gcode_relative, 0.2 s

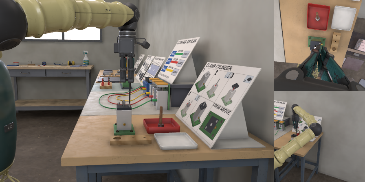R 691 -6 213, 0 -1 -100, 3 -100 1, 4. Camera 810 -923 315, -9 98 -16, 100 9 1

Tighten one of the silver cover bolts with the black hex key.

G91 G1 X0.9 Y-3.4 Z-0.7 A0.2 B0.1 C21.1 S0.0
